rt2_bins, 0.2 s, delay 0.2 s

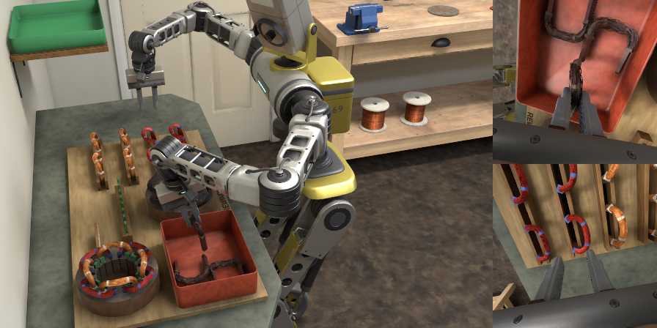R 405 -284 173, 0 0 -100, 100 2 0, 32. L 362 264 123, -22 0 -97, 97 2 -22, 12. Base. Camera 509 1409 1028, -20 -81 -54, -97 25 -1

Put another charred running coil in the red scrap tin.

0 128 128 128 128 128 128 180 128 129 127 128 128 128 255 128 128 128
